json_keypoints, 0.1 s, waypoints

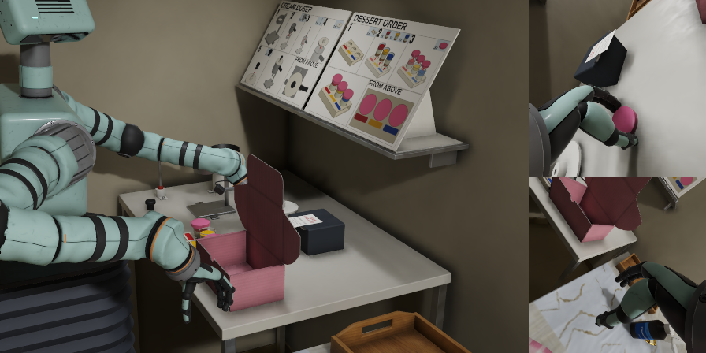R 223 -410 135, 0 0 -100, 97 23 0, 64, tips 12 1 105, 18 77 105, 3 77 105. L 600 146 12, 0 0 -100, -71 70 0, 55, tips 13 -6 105, 18 -73 106, 3 -73 105. Base. Camera -151 -1417 765, 41 85 -33, 90 -44 1
{"right": {"points": [222.7, -409.8, 255.5, 181.8, -419.5, 135.5, 263.5, -400.3, 135.4], "thumb": [12.5, 0.7, 104.5], "index": [18.0, 77.1, 105.4], "middle": [3.5, 77.4, 105.0]}, "left": {"points": [599.7, 146.3, 132.0, 573.5, 172.5, 12.0, 626.6, 120.2, 12.1], "thumb": [12.7, -5.7, 104.8], "index": [17.7, -73.0, 105.5], "middle": [3.2, -72.6, 105.1]}, "base": [0.0, 0.0, 0.000]}

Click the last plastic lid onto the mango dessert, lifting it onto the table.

{"right": {"points": [223.5, -410.8, 255.1, 182.6, -419.6, 135.3, 263.3, -400.5, 135.0], "thumb": [12.5, 1.5, 104.5], "index": [18.0, 77.3, 105.4], "middle": [3.4, 77.2, 105.0]}, "left": {"points": [600.1, 145.0, 132.1, 576.9, 168.4, 12.2, 623.7, 122.9, 12.1], "thumb": [12.7, -9.5, 104.8], "index": [17.7, -67.6, 105.5], "middle": [3.3, -66.1, 105.1]}, "base": [0.1, 0.1, 0.000]}
